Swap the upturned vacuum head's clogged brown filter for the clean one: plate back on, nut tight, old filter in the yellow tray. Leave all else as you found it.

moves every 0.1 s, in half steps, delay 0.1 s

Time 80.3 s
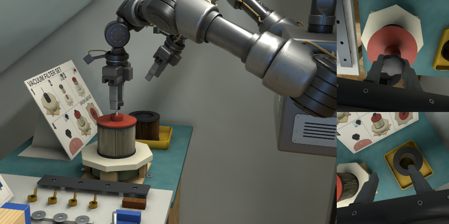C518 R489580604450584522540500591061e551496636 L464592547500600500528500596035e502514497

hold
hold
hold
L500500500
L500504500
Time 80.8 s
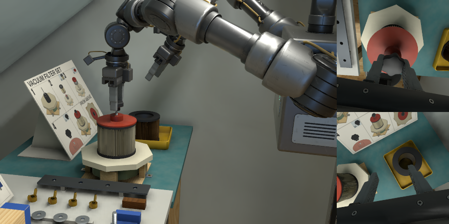C518 R489580604450584522541500591061e551496635 L464592547500600500528500596035e502514497

L500508500
L500510500
L500510500
L500510500
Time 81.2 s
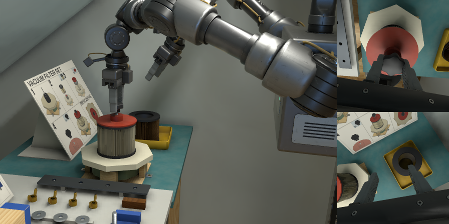C518 R489580604450584522541500591061e551496635 L464594547500600500528500596035e501515497

hold
L500502500
hold
hold
L500502500500536500500
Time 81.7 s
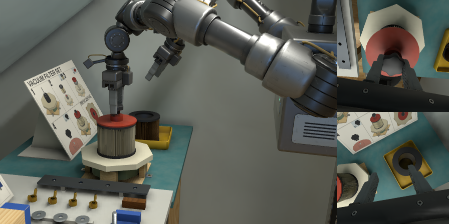C518 R489580604450584522540500591061e551496635 L464594547500600500530500595035e501516497

L500502500500574500500
L500502500500598500500
L500502500500612500500
L502502501500618500500
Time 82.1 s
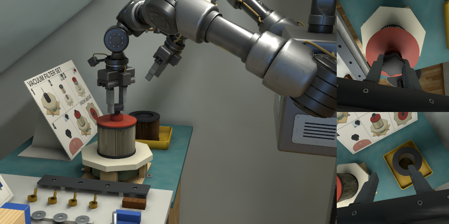C518 R489580604450584522540500591061e551496635 L464595547500600500579500561035e502513497

L502502501500618500500e507488504
L500502503500616500500e505496504
L500502503500616500500e502500501
L500500503500616500500e500502503
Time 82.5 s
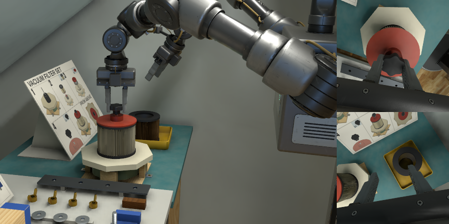C518 R489580604450584522540500591061e551496635 L464595547500600500598500483035e504511497

L500500503500618500500e500502503
L500500503500618500500e500502500
L500500503500618500500e500504503
L500500503500618500500e500502500
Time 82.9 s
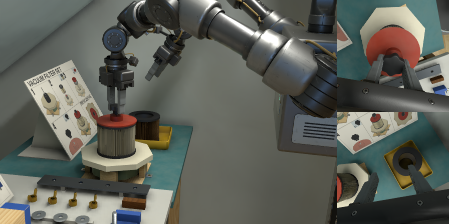C518 R489580604450584522540500591061e551496635 L464595547500600500553500415035e504511497

L500500503500618500500
L500500503500618500500e503496500
L502500504500618500500e500502500
L502500504500616500500e498504499
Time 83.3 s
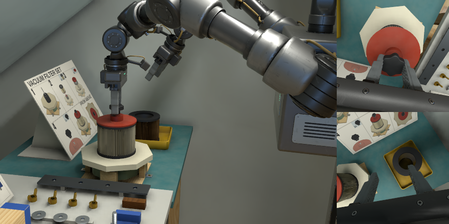C518 R488580604450584522540500591061e551496635 L464595547500600500462500407035e504511498

L502500504500616500500e500502500
L502500504500618500500e500502497
L502500504500618500500e500502500
L500500503500618500500e500502500
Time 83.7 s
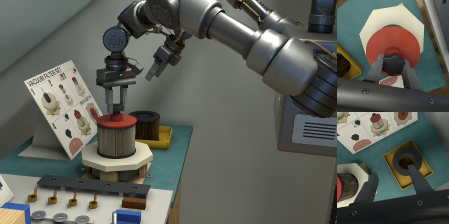C518 R489580604450584522540500591061e551496635 L464595547500600499406500465035e504511498

L502500504500618500500e501498498
L502500504500618500500e502498501
L502500504500618500500e500500500
L499500504500608500500e500502500
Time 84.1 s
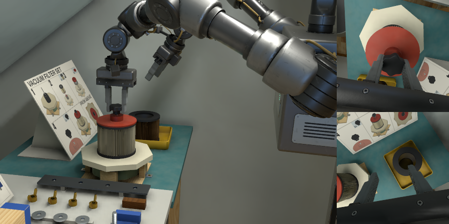C518 R489580604450584522540500591061e551496635 L464595547500600500407500537035e504511497

L499500504501592498500
L499500504500554500500
L499500504500522500500
hold
